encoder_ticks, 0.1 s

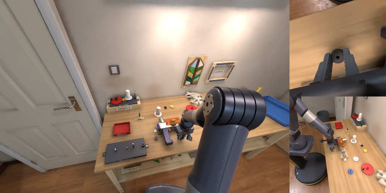R joints 5 33 103 0 44 -26, 444 -37 850, 0 0 -100, -35 94 0, 24. Torso joints 460. Base. Camera 28 166 1501, 80 12 -59, 14 -99 0
2110,2424,3220,2045,2546,1753,24,460,0,0,2048

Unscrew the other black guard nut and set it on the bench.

2109,2441,3225,2044,2524,1767,0,460,0,0,2048
